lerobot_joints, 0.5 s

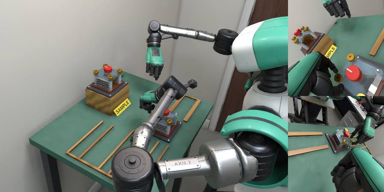R joints 107 44 -90 72 129 -99 -95, 534 -201 102, 1 1 -100, -61 79 0, 0, tips 21 44 80, 18 48 125, 6 44 74, -10 40 66, -23 39 60. L joints 94 45 -79 133 56 -78 61, 435 16 79, 2 -2 -100, -88 47 -3, 18, tips 15 -24 124, 15 -70 125, 6 -43 74, -10 -40 66, -21 -39 59. Torso joints 166. Base. Camera 127 748 709, 36 -74 -57, -87 -48 8
{"right_j1.pos": 107.5, "right_j2.pos": 44.0, "right_j3.pos": -89.6, "right_j4.pos": 71.9, "right_j5.pos": 128.9, "right_j6.pos": -98.6, "right_j7.pos": -95.5, "right_grip.pos": 0, "right_thumb_x.pos": 21.2, "right_thumb_y.pos": 43.9, "right_thumb_z.pos": 80.4, "right_index_x.pos": 17.6, "right_index_y.pos": 47.7, "right_index_z.pos": 124.5, "right_middle_x.pos": 5.7, "right_middle_y.pos": 43.6, "right_middle_z.pos": 74.0, "right_ring_x.pos": -10.0, "right_ring_y.pos": 40.3, "right_ring_z.pos": 66.0, "right_little_x.pos": -22.5, "right_little_y.pos": 38.5, "right_little_z.pos": 60.0, "left_j1.pos": 94.5, "left_j2.pos": 44.6, "left_j3.pos": -78.9, "left_j4.pos": 132.7, "left_j5.pos": 55.7, "left_j6.pos": -77.7, "left_j7.pos": 60.8, "left_grip.pos": 18, "left_thumb_x.pos": 14.8, "left_thumb_y.pos": -23.9, "left_thumb_z.pos": 123.9, "left_index_x.pos": 14.8, "left_index_y.pos": -69.8, "left_index_z.pos": 125.5, "left_middle_x.pos": 6.2, "left_middle_y.pos": -43.1, "left_middle_z.pos": 73.5, "left_ring_x.pos": -9.8, "left_ring_y.pos": -40.2, "left_ring_z.pos": 65.8, "left_little_x.pos": -21.1, "left_little_y.pos": -39.4, "left_little_z.pos": 59.1, "t1.pos": 165.6, "forward.pos": 0.0, "left.pos": 0.0, "turn_left.pos": 0.0}

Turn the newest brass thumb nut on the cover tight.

{"right_j1.pos": 107.5, "right_j2.pos": 44.1, "right_j3.pos": -89.6, "right_j4.pos": 71.9, "right_j5.pos": 128.9, "right_j6.pos": -98.6, "right_j7.pos": -95.5, "right_grip.pos": 0, "right_thumb_x.pos": 20.8, "right_thumb_y.pos": 43.7, "right_thumb_z.pos": 79.8, "right_index_x.pos": 17.1, "right_index_y.pos": 48.3, "right_index_z.pos": 124.6, "right_middle_x.pos": 5.7, "right_middle_y.pos": 43.5, "right_middle_z.pos": 73.9, "right_ring_x.pos": -10.0, "right_ring_y.pos": 40.3, "right_ring_z.pos": 65.9, "right_little_x.pos": -22.1, "right_little_y.pos": 38.8, "right_little_z.pos": 60.6, "left_j1.pos": 94.5, "left_j2.pos": 44.6, "left_j3.pos": -78.8, "left_j4.pos": 132.5, "left_j5.pos": 55.8, "left_j6.pos": -77.6, "left_j7.pos": 60.6, "left_grip.pos": 8, "left_thumb_x.pos": 14.9, "left_thumb_y.pos": -30.0, "left_thumb_z.pos": 124.9, "left_index_x.pos": 15.0, "left_index_y.pos": -59.9, "left_index_z.pos": 125.6, "left_middle_x.pos": 6.1, "left_middle_y.pos": -43.3, "left_middle_z.pos": 73.8, "left_ring_x.pos": -9.9, "left_ring_y.pos": -40.2, "left_ring_z.pos": 65.4, "left_little_x.pos": -21.4, "left_little_y.pos": -39.4, "left_little_z.pos": 58.5, "t1.pos": 165.6, "forward.pos": -0.1, "left.pos": -0.1, "turn_left.pos": 0.0}
